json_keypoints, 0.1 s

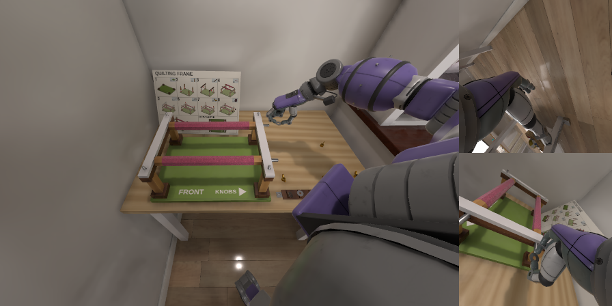R 386 -507 935, 4 3 -100, 80 59 5, 9, tips 17 30 107, 18 62 108, 6 45 65, -10 42 57. L -196 246 483, -65 -65 -39, 31 -70 64, 96, tips 15 12 123, 21 -106 124, 4 -106 125, -13 -107 122. Base. Head -40 50. Camera 140 -50 1324, 49 -42 -76, -64 -76 0
{"right": {"points": [381.3, -511.3, 1055.2, 374.0, -515.7, 934.7, 397.2, -498.6, 936.1], "thumb": [17.4, 29.6, 107.1], "index": [18.0, 62.3, 108.4], "middle": [6.1, 44.6, 64.8], "ring": [-9.9, 42.3, 56.8]}, "left": {"points": [-118.2, 324.5, 530.7, -177.4, 205.5, 520.6, -213.9, 286.6, 446.1], "thumb": [15.1, 12.1, 123.1], "index": [21.1, -105.7, 124.2], "middle": [4.0, -106.2, 125.3], "ring": [-12.5, -106.9, 121.5]}, "base": [0.0, 0.0, 0.000], "head": [-0.700, 0.868]}

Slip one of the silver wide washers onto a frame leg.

{"right": {"points": [427.9, -511.8, 1081.1, 424.2, -513.4, 960.8, 441.8, -503.9, 961.7], "thumb": [17.4, 32.8, 105.4], "index": [18.9, 57.3, 106.2], "middle": [6.1, 44.2, 65.1], "ring": [-9.8, 42.3, 56.7]}, "left": {"points": [-117.9, 324.7, 530.7, -177.4, 205.9, 520.5, -213.6, 287.1, 445.9]}, "base": [0.1, -0.1, 0.000]}
